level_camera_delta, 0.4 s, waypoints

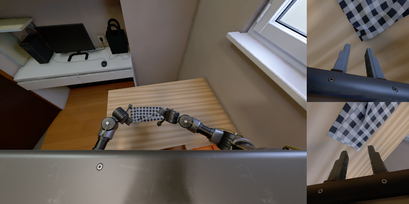R 70 742 361, -22 82 53, -81 -46 37, 40. L -201 763 309, -2 97 24, 76 17 -62, 30. Base. Head 0 58. Camera 844, 0 85 53, 100 0 0

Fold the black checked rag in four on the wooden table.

R488502509484544521500 L500500500 B500500500
